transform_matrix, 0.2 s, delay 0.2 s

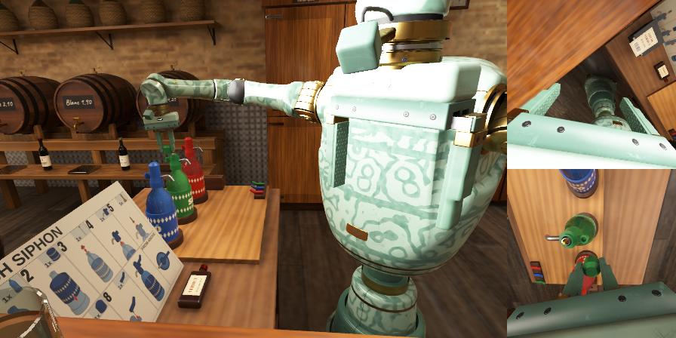R 380 -640 273, -5 3 -100, 88 -48 -6, 28. L 428 221 409, 0 0 -100, 0 -100 0, 110. Base. Camera 686 374 531, -52 -79 -33, -83 56 -4
right matrix: 0.476 0.878 -0.051 0.380 0.879 -0.475 0.032 -0.640 0.004 -0.060 -0.998 0.273; gripper: 0.028
left matrix: 1.000 0.000 0.003 0.428 0.000 -1.000 0.002 0.221 0.003 -0.002 -1.000 0.409; gripper: 0.110
base: 0.000 0.000 0.000

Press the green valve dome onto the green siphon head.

right matrix: 0.276 0.961 -0.008 0.378 0.961 -0.276 0.002 -0.585 0.000 -0.009 -1.000 0.318; gripper: 0.019
left matrix: 1.000 0.000 0.004 0.428 0.000 -1.000 0.001 0.222 0.004 -0.001 -1.000 0.409
